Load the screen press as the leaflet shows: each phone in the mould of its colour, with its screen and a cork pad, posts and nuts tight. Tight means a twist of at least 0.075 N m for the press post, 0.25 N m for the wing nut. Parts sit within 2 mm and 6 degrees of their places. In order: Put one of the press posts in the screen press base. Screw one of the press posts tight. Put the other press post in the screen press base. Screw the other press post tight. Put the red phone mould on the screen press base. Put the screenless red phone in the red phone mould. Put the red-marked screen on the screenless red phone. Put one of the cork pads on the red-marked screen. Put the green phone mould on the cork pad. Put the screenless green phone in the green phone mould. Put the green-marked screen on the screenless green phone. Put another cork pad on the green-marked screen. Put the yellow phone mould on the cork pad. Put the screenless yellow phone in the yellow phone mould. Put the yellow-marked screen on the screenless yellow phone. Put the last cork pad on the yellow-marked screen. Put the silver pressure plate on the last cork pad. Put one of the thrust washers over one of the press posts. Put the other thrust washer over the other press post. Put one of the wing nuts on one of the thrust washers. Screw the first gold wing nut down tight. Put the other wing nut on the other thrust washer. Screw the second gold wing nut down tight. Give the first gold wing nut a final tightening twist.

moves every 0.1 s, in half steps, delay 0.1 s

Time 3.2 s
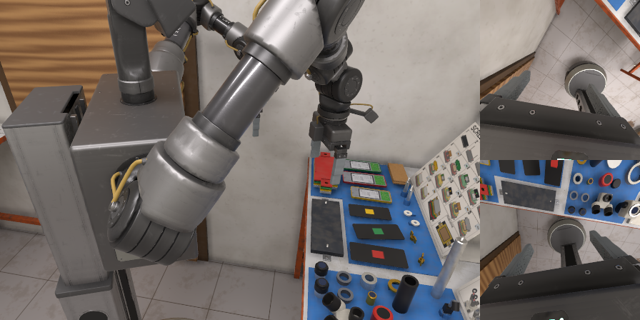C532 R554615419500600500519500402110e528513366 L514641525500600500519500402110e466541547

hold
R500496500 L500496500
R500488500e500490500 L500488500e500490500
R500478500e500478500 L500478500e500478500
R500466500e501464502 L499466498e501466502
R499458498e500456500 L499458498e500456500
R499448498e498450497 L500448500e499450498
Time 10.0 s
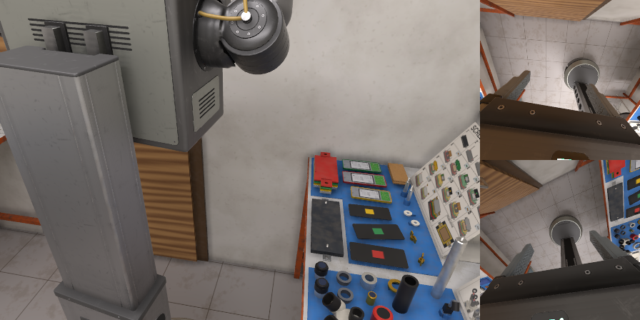C532 R482563505500600500594500466110e514461455 L370589526500600500594500466110e326489495

L500516513510504487500
L500520517512504486500
L501522522515504484500
L504524525518504481500
L505526526521504481500
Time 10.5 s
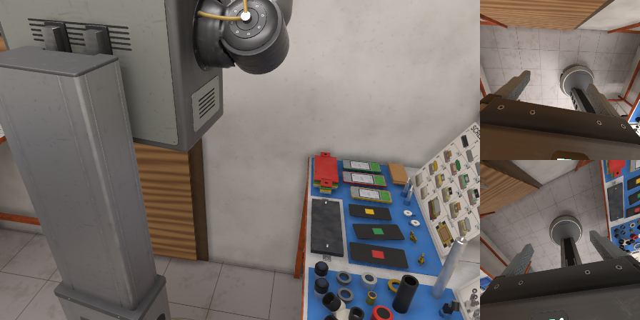C532 R482563505500600500594500466110e514461455 L371594530513599510592492462110e316500491

L506530528523504480500e454566469
L506534531527504479500e453576465
L507534532529500478500
L507534535531498481500
L508538534532496483500
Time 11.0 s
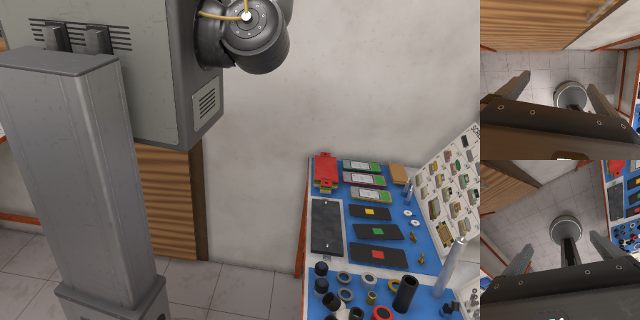C532 R482563505500600500594500466110e514461455 L372602538530591530589484457110e304519482

L508540534534494485500
L509542531534490485500e479634446
L512544529530486487500e489646446
L515546524530484490500
L519550521527482492500
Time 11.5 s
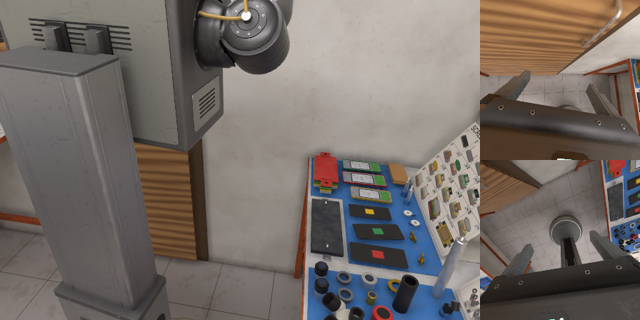C532 R482563505500600500594500466110e514461455 L375612546537575555590484460110e300551470

L520556513522478496500
L528558507516478498500e544642452
L534560499512478499500e558642451
L538558497507476500500e571636454
L530550500503470500500e580624460
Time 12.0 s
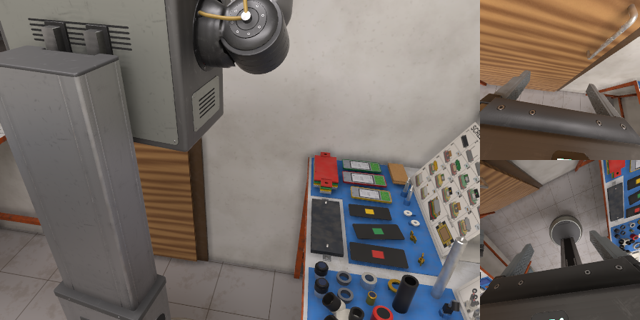C532 R482563505500600500594500466110e514461455 L381627548528564571596487474110e311585458

L510540513500460500500e591614464
L478532524494448499500e596604468
L448530524489436498500e602594473
L432538509481432494500e605584476
L435550487473432491500e604572479
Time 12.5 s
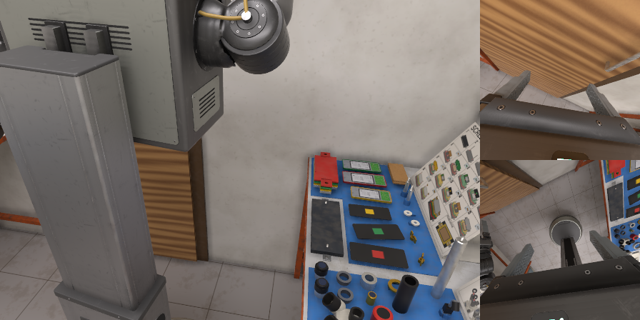C532 R482563505500600500594500466110e514461455 L378636552497568574598486516110e335611450

L449558466466438485500
L473564448460446483500
L492564436458452481500e579530498
L511562429457458480500e570522497
L526558428459466479500e569520495
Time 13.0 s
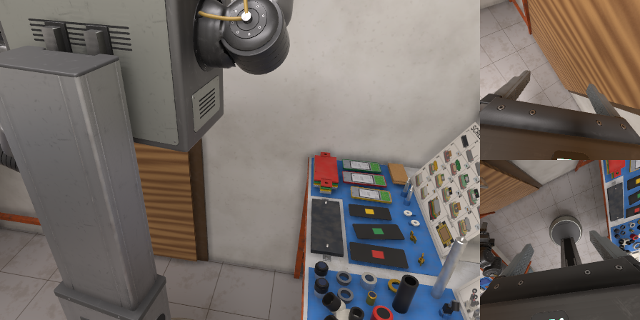C532 R482563505500600500594500466110e514461455 L370652541480589542577488563110e361623446

L535550431462472476500e571518494
L542540436466478478500
L544532442469482479500
L539524453474486482500
L535518463481490484500
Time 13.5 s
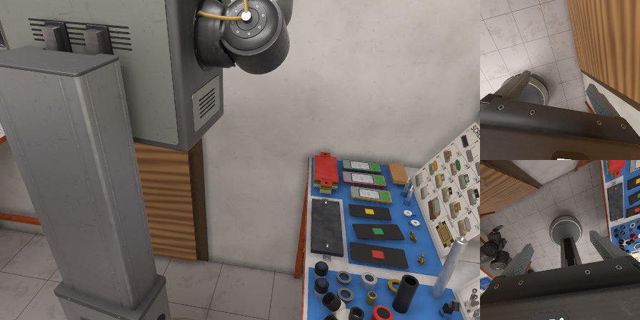C532 R482563505500600500594500466110e514461455 L380663525493599509560497580110e377626445

L527512472486494488500
L517506482490496493500
L507502492
L502500499
hold
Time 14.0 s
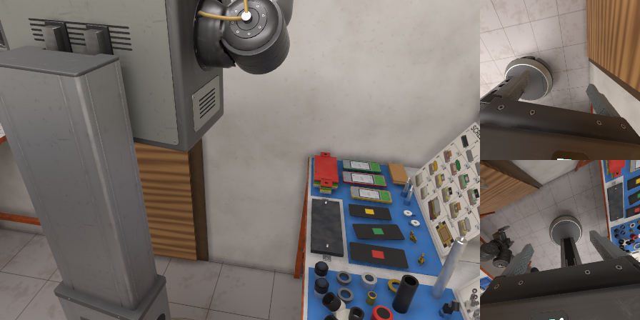C532 R482563505500600500594500466110e514461455 L385665520500600500557500582110e381627445

hold
L509500488
L520500477
L537500457
L553500440
L560502430
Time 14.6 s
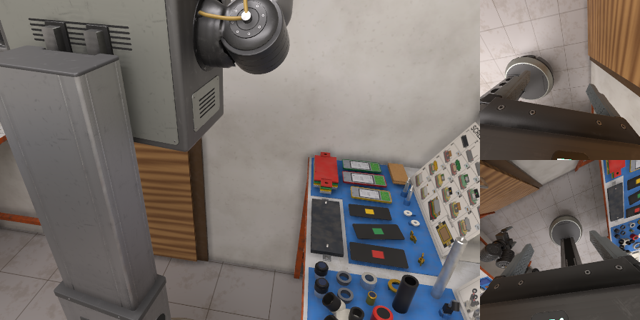C532 R482563505500600500594500466110e514461455 L390665514500600500557500582110e380627438

L558500431
L545500446
L531500464
L515502484
hold
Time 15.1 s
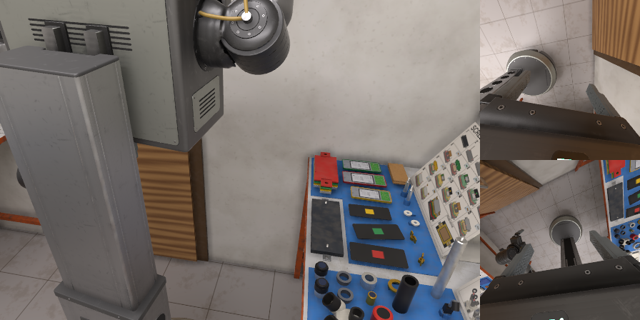C532 R482563505500600500594500466110e514461455 L401665500500600500557500582110e378626428

hold
hold
hold
B501500498
B503500493
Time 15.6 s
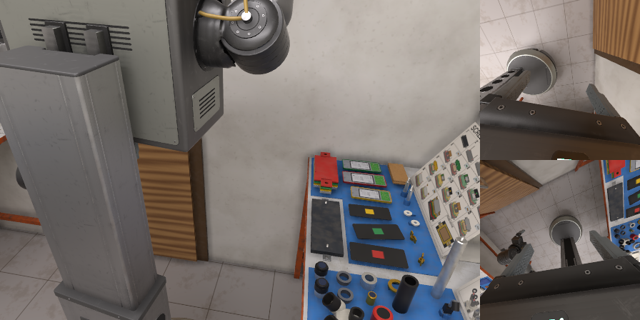C532 R482563505500600500594500466110e514461455 L401665500500600500557500582110e378626428

B507500484
B511500475
L504500502 B515500466
R507502502 B519499457
L504500502 B523499450
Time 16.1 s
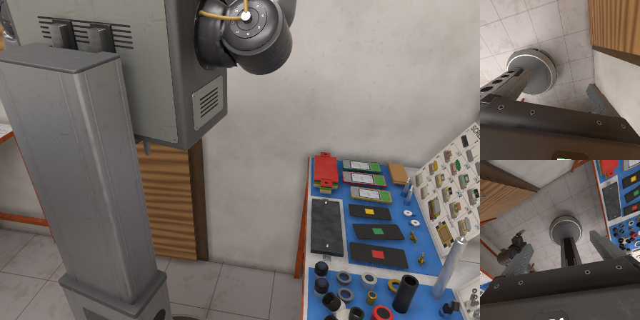C532 R495563506500600500590500457110e522461453 L414665510500600500565500576110e384626440

B526499444
B528498438
L500500500500502500500 B531498430
B533498427
R503500498 B535497422
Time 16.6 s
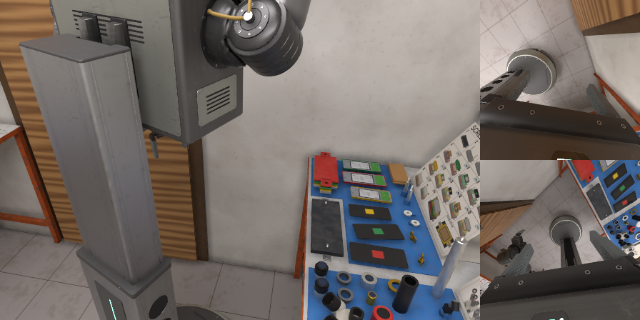C532 R525563505500600500578500437110e539461447 L447665527500600500581500558110e402626466

L504500499 B536497419
B538497418
L502498499 B538497417
B539497413
B538497415
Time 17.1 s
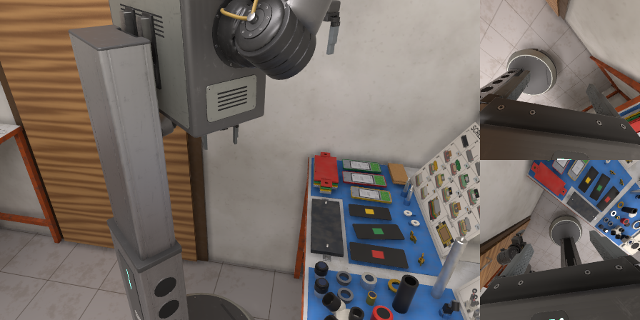C532 R563563492500600500555500417110e559461432 L495665536500600500595500531110e434626492

B538497416
B537497418
B536497422
B535497424
B532498431
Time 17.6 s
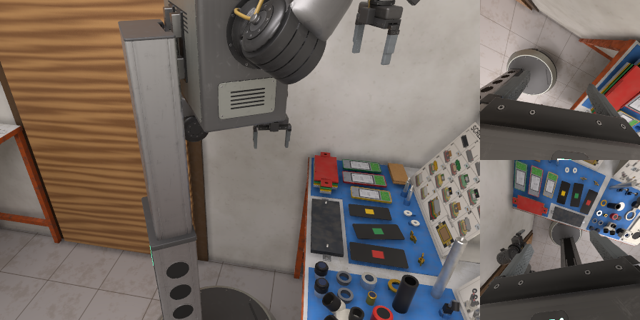C532 R595563469500600500528500404110e573461414 L543665531500600500600500502110e471626507

B529498436
B526498441
B523498447
R497498500 B520499457
B517499464
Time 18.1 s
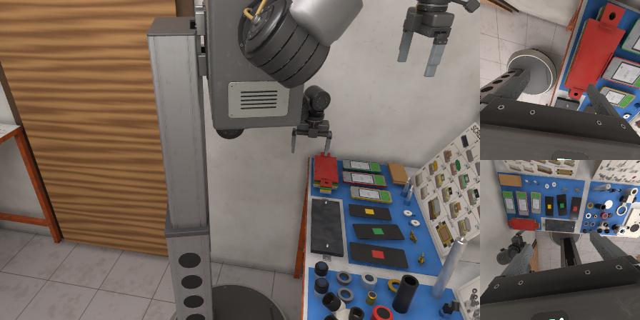C532 R613563447500600500507500400110e579461399 L576665519500600500598500480110e498626511

L497500502 B513499471
B509499479
R497498502 B505499488
R497498502 L496498501 B501499493
B500499484
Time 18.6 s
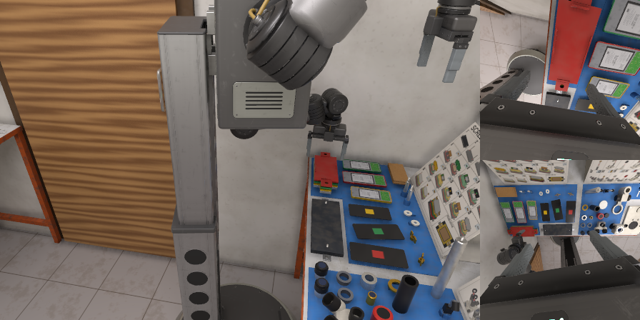C532 R616563441500600500502500400110e580461394 L583665515499600500597500475110e507626511

R496500501 L498500501 B500499467
L503500498 B500499451
B500499439
R501500492 L502498493 B500499430
B500499429
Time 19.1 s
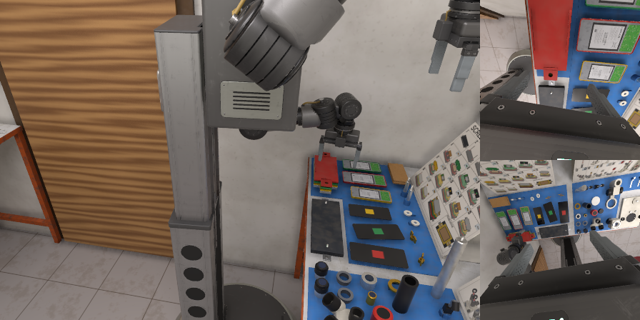C532 R614563421500600500484500401110e571461381 L595665500500600500591500459110e519626509

B499499433
B499499443
B499499456
R501500504 B500499471
L500502503
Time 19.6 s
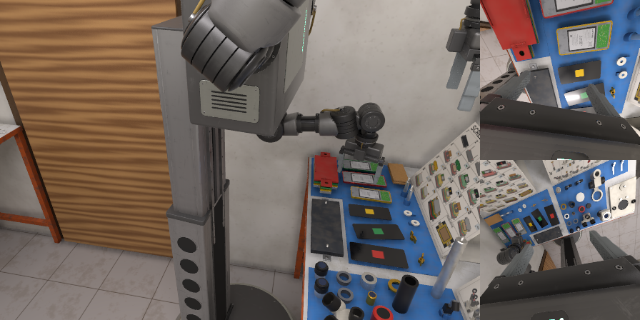C532 R608563400500600500466500406110e558461369 L604665481500600500582500442110e532626505

R502500503 L501500504500498500500
R502500503
L500500503
hold
hold
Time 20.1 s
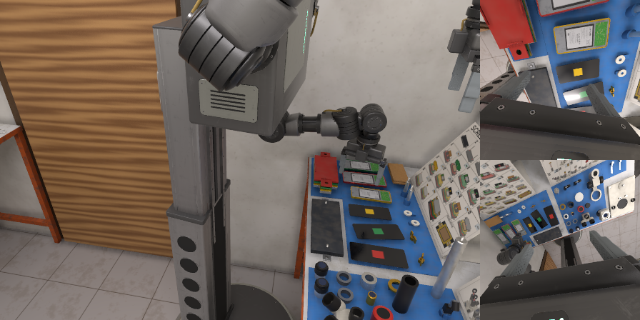C532 R608563401500600500466500406110e558461369 L604665482500600500582500443110e532626505

hold
R500500500
hold
hold
R490502490 B500500500
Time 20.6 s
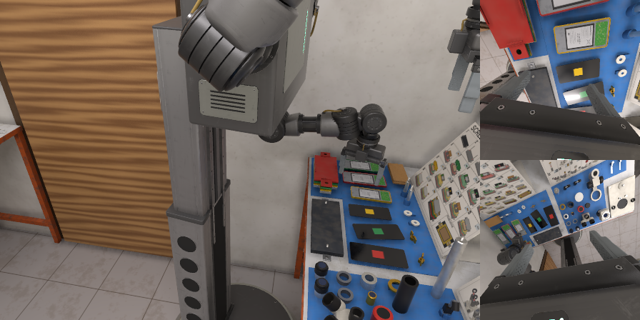C532 R608563401500600500466500406110e558461369 L604665482500600500582500443110e532626505

R479508473
R461516449
R447522430e480494430
R436524416e479502406
R431526412e481516389
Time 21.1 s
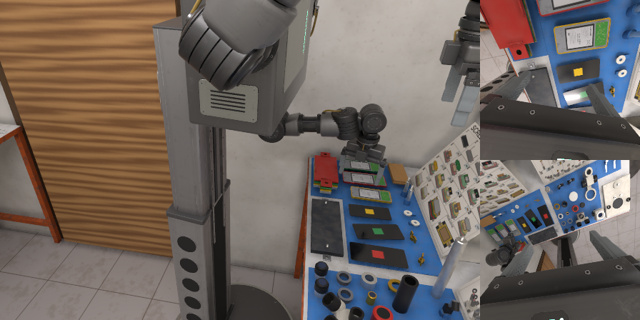C532 R598567388500600500466500406110e554460355 L604665482500600500582500443110e532626505

R430526410e480528377
R432528414e477536380
R434526412e471546379
R432526414e463550382
R433526415e457556387
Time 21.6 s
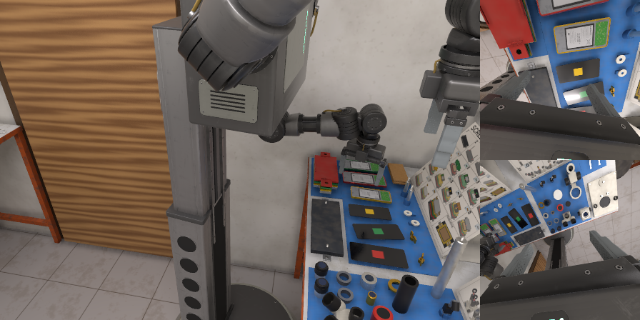C532 R581574366500600500466501406110e547469324 L604665482500600500582500443110e532626505

R438526422e454558399
R451520439e462550423
R470512460e474532452
R487504482
hold
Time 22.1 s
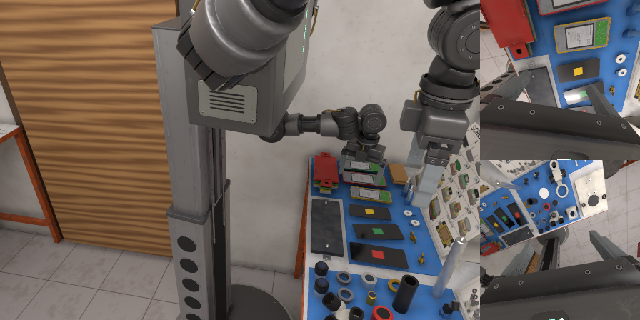C532 R570578352500600501466501406110e538480307 L604665481500600500582500443110e532626505

hold
hold
hold
L512500499500500500460
L530500500500502500460
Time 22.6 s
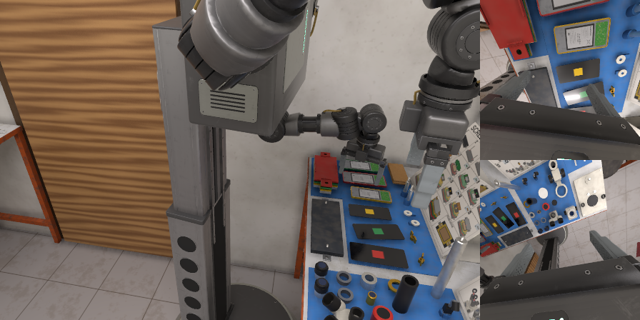C532 R570578352500600500466500406110e538479308 L604665481500600500582500443110e532626504

L561500501500504500460
L587502502500506500460
L607506502500506500460
L616510500500508500466
L618514501500508500500
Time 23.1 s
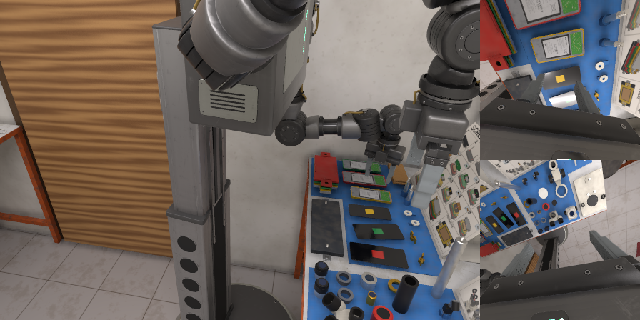C532 R571578352500600500466500406110e538479308 L626667482499600500579501439044e552626498

L616516500500508497500
L611516501500506497500
L601516501500506497500
L576512500
L547510499500504500500
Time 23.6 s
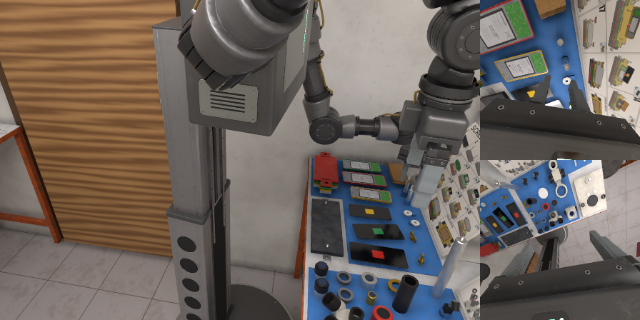C532 R571578352500600500466500406110e538479308 L652671482500600500576500435036e575620492

L522504499
hold
L498500501
hold
hold
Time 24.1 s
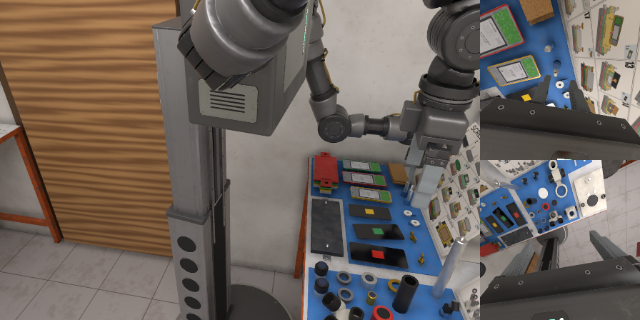C532 R570578352500600500466500406110e538479308 L654671481500600500575500434036e578619492

hold
L499500506
L496498511
L494500515
L495502514
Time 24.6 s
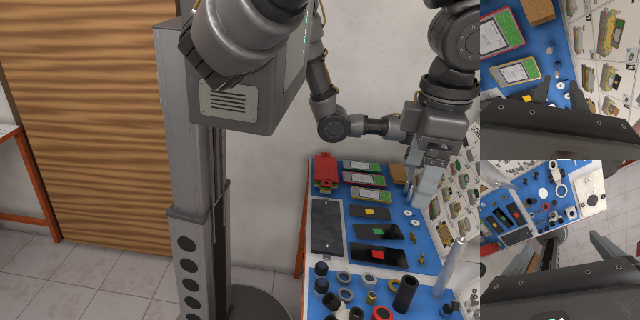C532 R570578352500600500466500406110e538479308 L654671483500600500575500434036e577619492

hold
L500500503
hold
hold
hold
L500524500499498498500
